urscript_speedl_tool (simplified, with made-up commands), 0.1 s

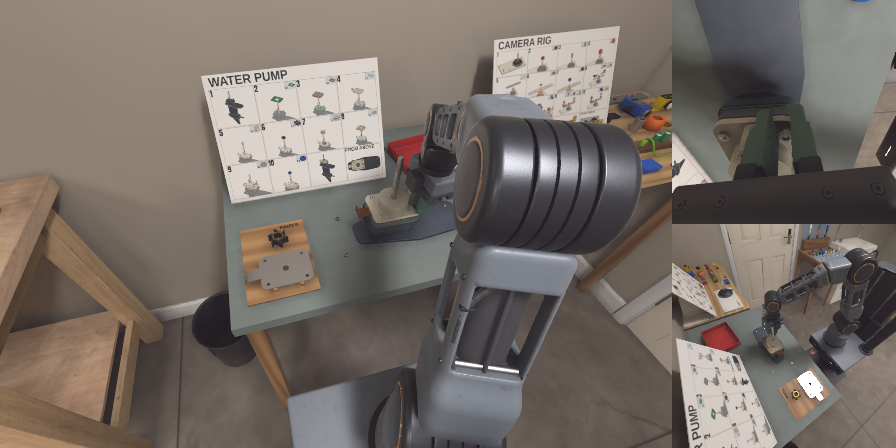R 186 491 492, -3 100 1, 35 2 -94, 15. Base. Head -14 49. Camera 590, 0 75 66, 100 0 0

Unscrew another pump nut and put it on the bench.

speedl(in_tool([-0.002, 0.026, 0.001, -0.03, -0.02, 2.23]), a=5)
rq_move(214)
set_base([0.000, 0.000, 0.00])
set_head([0.00, 0.00])
